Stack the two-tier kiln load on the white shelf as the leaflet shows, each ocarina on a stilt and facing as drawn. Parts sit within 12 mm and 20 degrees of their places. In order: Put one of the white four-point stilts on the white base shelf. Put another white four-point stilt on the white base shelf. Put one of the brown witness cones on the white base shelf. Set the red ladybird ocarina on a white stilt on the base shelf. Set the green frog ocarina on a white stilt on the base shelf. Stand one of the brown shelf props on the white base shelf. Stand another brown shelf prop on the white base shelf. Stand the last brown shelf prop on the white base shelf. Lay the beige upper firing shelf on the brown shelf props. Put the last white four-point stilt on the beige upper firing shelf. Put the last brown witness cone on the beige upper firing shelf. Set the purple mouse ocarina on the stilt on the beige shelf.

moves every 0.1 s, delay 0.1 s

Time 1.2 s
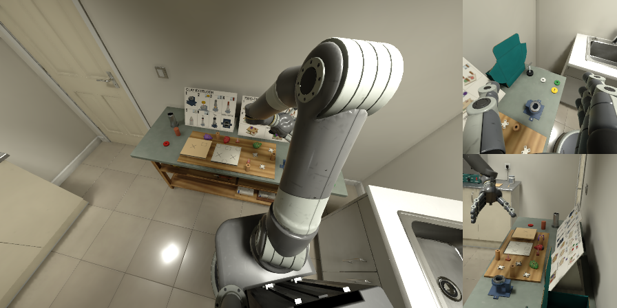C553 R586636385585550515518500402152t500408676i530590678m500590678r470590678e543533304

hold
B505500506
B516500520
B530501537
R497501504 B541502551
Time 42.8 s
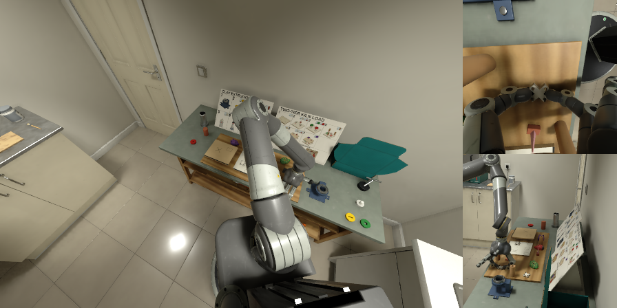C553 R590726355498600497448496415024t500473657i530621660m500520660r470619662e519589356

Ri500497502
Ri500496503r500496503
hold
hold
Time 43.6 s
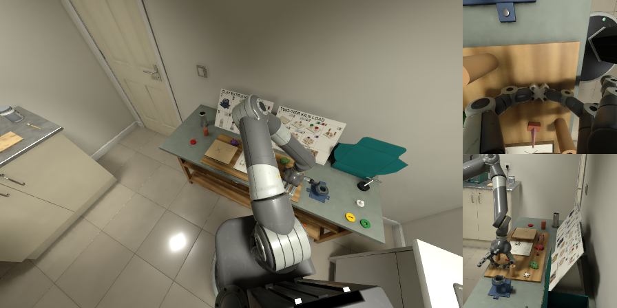C553 R590723355498600497448496415023t500474658i530616664m500520661r470616664e519588355

R499478500
R500487500
R500496500
hold
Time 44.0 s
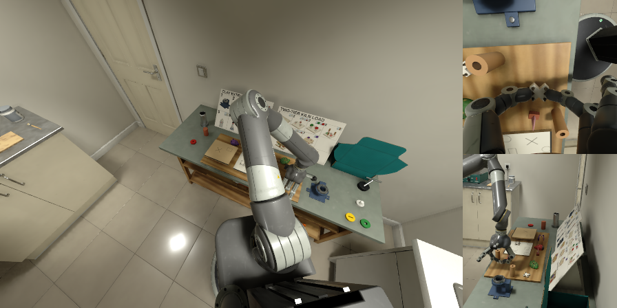C553 R590716355498600497448497415023t500474658i530616664m500520661r470616664e517581352

hold
R494494504
R487487509500499500500
R477481516500498500500
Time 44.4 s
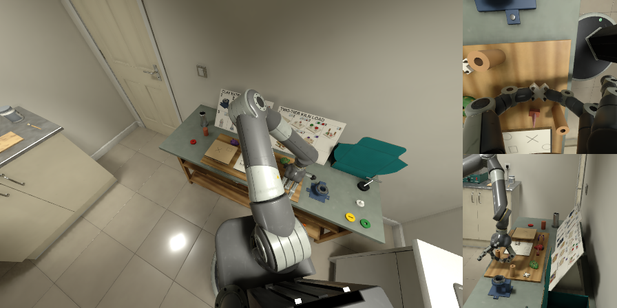C553 R587714356498600497448496415023t500474658i530616664m500520661r470616664e516581352

R469480522500497500500
R463485526500497500500
R459491528500498500500
R457499530500498500500
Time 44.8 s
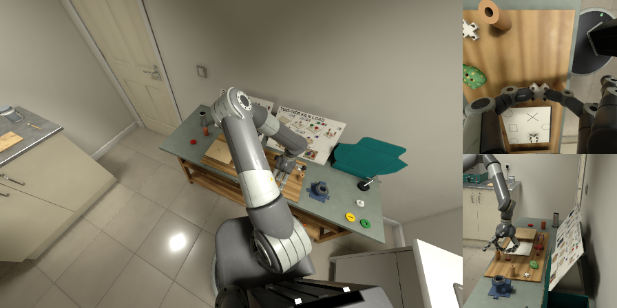C553 R573707366498600497452497413023t500474658i530616664m500520661r470616664e503575345

R458505530500497500500
R460514528500497501500
R462520527500497501500
R469523522500497500500
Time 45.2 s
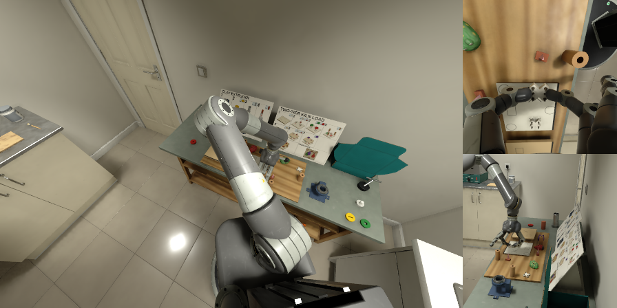C553 R555711379498600497455496411023t500474658i530616664m500520661r470616664e491579340

R477523516
R487522509
R494519504
R498513501
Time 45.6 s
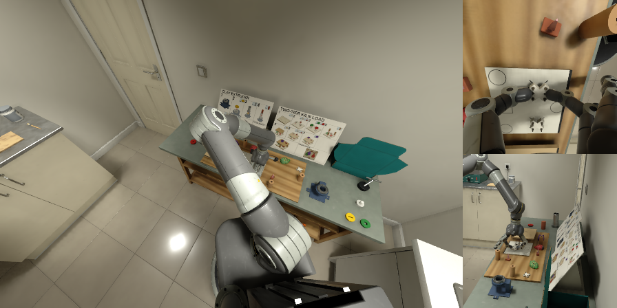C553 R546721385499600496457496410023t500474658i530616664m500520661r470616664e485589342

R500508500m500498499
R500504500t500501500m500499500
R500501500t500499500m500501500
Rt500497500m500502500
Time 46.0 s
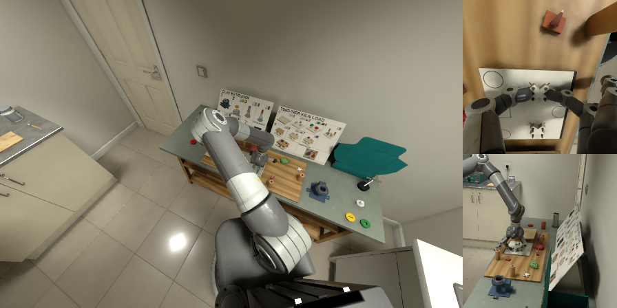C553 R545724386499600497457497410024t500474658i530616664m500521661r470616664e485591343

Rt500496500m500504500
Rt500494501m500505500
Rt500494501i500504497m500506500r500504497
Rt500494501i500506495r500507495
Ri500507495r500507494
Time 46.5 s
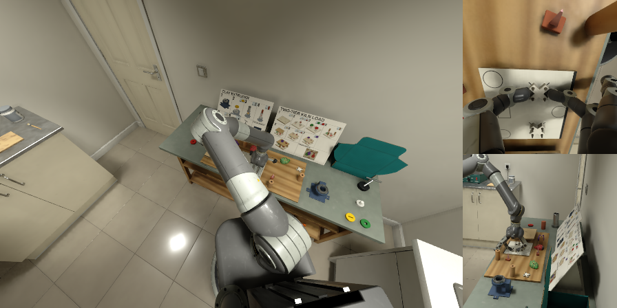C553 R545724385499600497457497410033t500470658i530617663m500526661r470616664e485591343

Ri500505496r500505496
R501499500r500503497
R500489500i500501499m500500499
R500478500t500501500
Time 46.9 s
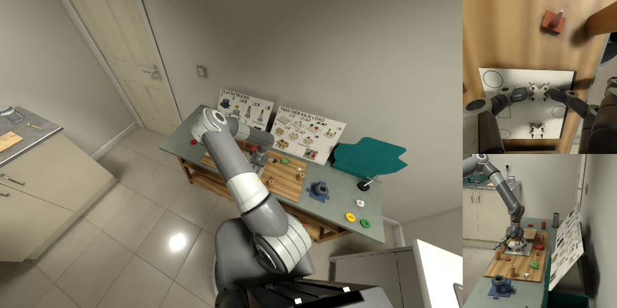C553 R545724385499600497457497410039t500466658i530624658m500528661r470625657e485591343

R500476500t500503500r500504496
R500479500t500504499i500501499r500505496
R500488500
hold
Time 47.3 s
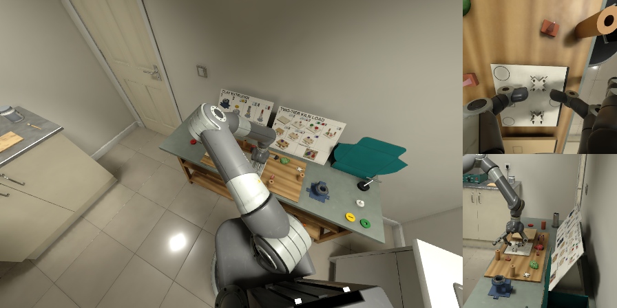C553 R545714385499600497457497410037t500468658i530624657m500528660r470622660e485584339

Rt500501500r500501499
hold
hold
Rt500493507i500495504m500507506r500495504
Rt500476518i500485512m500527518r500485512
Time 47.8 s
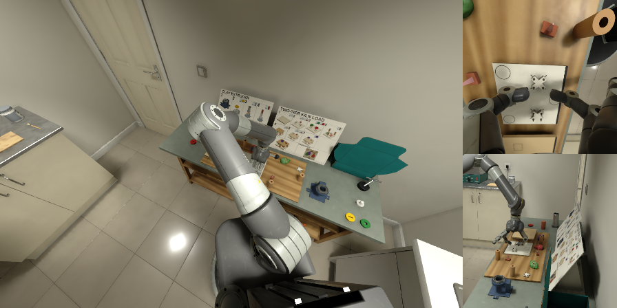C553 R545713385499600497457496410035t500469658i530625657m500528660r470625657e485584339

Rt500453520i500474517m500548519r500474517
Rt500452512i500472516m500552510r500472516
Rt500461502i500479511m500535501r500479511
Rt500479497
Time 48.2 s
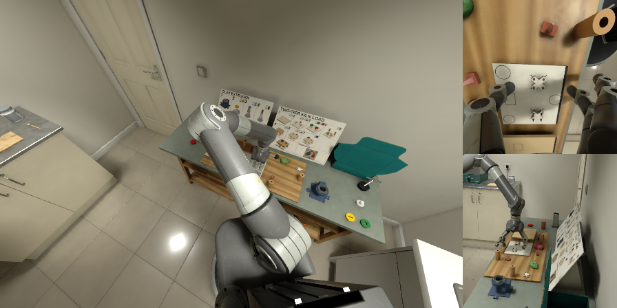C553 R545713385499600497457496410121t500430679i530601673m500574680r470601673e485584339

Rt500490497m500506499r500496502
hold
R500500501500499500500t500502499i500495500m500496500r500495500
R501499503500495500500t500511500i500488500m500488500r500488500
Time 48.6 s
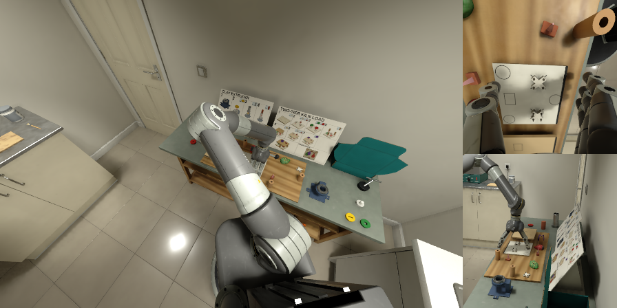C553 R545713385499600497457496410152t500409676i530591678m500591678r470591678e485584339

R503499506500491500500t500511500i500489500m500489500r500489500
R505498509501487501500t500510499i500489499m500490499r500490499
R506497512501484501500t500507499i500489499m500489499r500490499
R507497514501480500500t500506500i500489500m500489500r500489500
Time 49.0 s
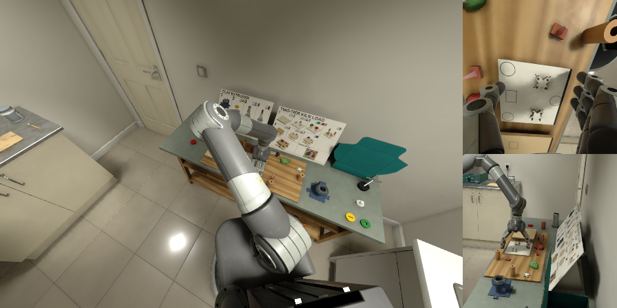C553 R547713388499600497469497405134t500420676i530577678m500578678r470578679e488583340

R508497516501477500500t500506500i500488500m500488500r500488500
R509496517500476500500t500507500i500487500m500488500r500488500
R509496517500475501500t500508500i500488500m500488500r500488500
R508496517501475501500t500508499i500488500m500488500r500488500
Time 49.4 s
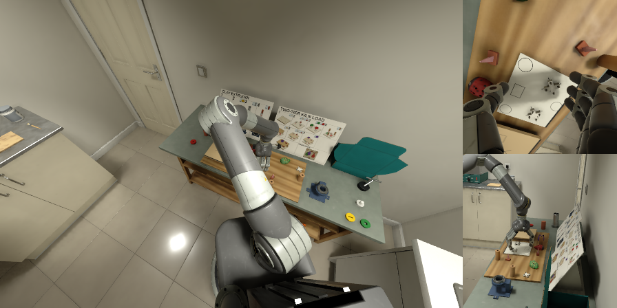C553 R550711395499600497503497400112t500427676i530562678m500563678r470563678e494581343

R508496517502476500500t500509499i500488500m500488500r500488500
R509496517501476500500t500510500i500488500m500488500r500488500
R509497517501475500500t500510500i500488500m500488500r500488500
R509497518501475500500t500511500i500495500m500495500r500495500
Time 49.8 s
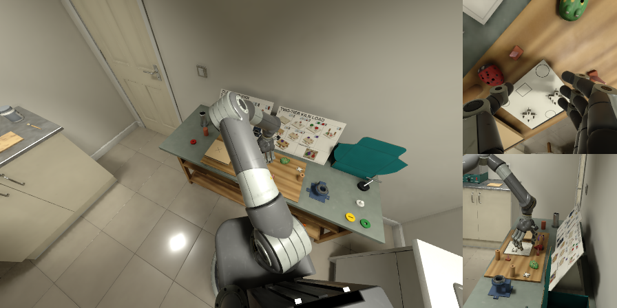C553 R554710403499600498541498409088t500437676i530548678m500549678r470549678e502579347

R509496517501476500500t500511500i500495500m500495500r500495500
R508496517501476501500t500511500m500497500r500496500
R509496517501476500500t500512500m500497500
R509496517501477500500t500501500i500498500r500498500
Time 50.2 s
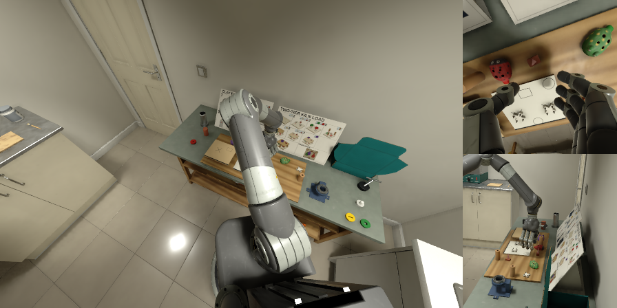C553 R558708410499600499573500431069t500449676i530541678m500542678r470541678e510579349

R507496516501478500500t500501500m500498500r500498500
R507497513501481500500t500501500i500499500m500499500r500499500
R506498510500485500500t500503500
R504498507500489500500t500503500i500501500r500501500
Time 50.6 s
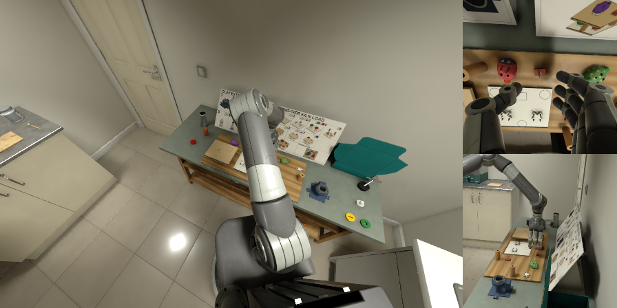C553 R561707417500600500591500460063t500453676i530539678m500540678r470539678e517579351

R502499505501493500500i500499500m500499500r500499500
R502499502501497500500
R500499501500499500500t500501500i500499500r500499500
Rt500503500i500501500m500501500r500501500
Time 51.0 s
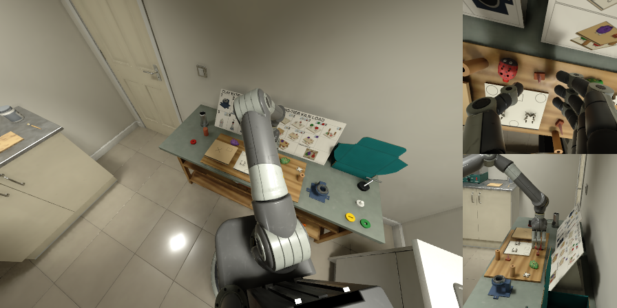C553 R563706420500600500596500471060t500455676i530539678m500539678r470539678e520579352

Rm500501500
hold
hold
R500500500500494500500t500504500i500496500m500496500r500496500
